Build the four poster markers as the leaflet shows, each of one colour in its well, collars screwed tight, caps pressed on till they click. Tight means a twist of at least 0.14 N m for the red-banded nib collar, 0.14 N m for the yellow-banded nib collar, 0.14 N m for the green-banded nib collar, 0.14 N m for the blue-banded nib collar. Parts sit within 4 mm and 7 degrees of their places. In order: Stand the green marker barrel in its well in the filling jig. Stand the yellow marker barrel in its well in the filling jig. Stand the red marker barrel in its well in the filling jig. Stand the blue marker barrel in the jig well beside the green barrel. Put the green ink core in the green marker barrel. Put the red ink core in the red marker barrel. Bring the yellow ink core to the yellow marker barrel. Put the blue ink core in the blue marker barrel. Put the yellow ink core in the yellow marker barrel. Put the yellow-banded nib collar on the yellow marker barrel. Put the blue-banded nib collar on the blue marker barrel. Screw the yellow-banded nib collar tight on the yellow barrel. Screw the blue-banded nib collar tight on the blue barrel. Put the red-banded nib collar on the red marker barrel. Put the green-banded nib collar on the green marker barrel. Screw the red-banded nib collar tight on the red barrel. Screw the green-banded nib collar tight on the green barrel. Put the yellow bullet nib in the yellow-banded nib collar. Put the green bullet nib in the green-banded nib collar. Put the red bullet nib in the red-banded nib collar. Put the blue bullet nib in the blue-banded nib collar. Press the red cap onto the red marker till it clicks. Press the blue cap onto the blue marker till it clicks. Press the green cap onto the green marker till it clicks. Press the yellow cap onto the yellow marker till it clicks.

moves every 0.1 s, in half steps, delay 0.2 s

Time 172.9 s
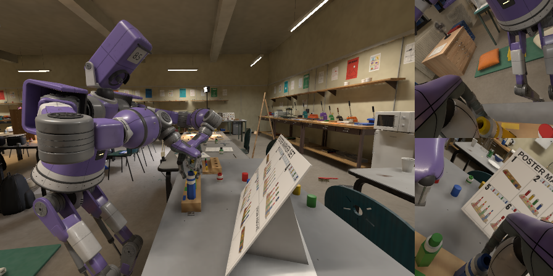C508 R483559413499600499599501511019t516523624i515569625m507545563r490543556e426512342 L482559452501600500574499567019t515477624i516431626m507455562r490457555e465513528

R502498500504408499500m500500506r500499505 L500500500498404500500i500499500m499500506r500501505e464484561
R504500499502410500500m499500505r500499505 L498500500496410501500t500499500m499500506r500501505
R502500500502410500500m499500505r500499504 L498498500496412501500r500501504
R500500500502408500500m500500502r500499503 L498500498498408500500r500501503e484526513
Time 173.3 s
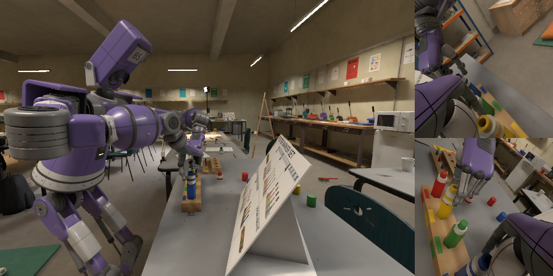C508 R483559413499600499567502574024t516520624i515574625m507544569r490542561e420509338 L482559452500600501509499600025t515481624i515426625m507456569r490458561e457511543

R500500500502402500500m500500501 L498500498500400500500m500500501e495548493
R502500500500398500500m500500501 L500500500500396500500m500500501
R502500502500394500500 L502498498498394500500
R500500502500394502500t499504500i500495500e567498576 L502500498500394500500t500495500i499505500
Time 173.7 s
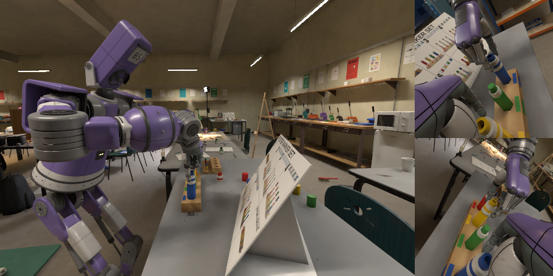C508 R483559412500600500504500600024t515520624i515574625m506544573r490540566e428511344 L482559452500600500443500582024t515480624i516426626m506456573r490460566e453515546

R500500500498398500500 L500500500502396500500i499506500
R500500500498412500500t500504500i500494500 L498500500502410500500t500495500i500506500
R500500500498452500500t500503500i500494500 L500500500502452500500t500496500i500507500
Rt500503501i500494500 Lt500496500i500507500
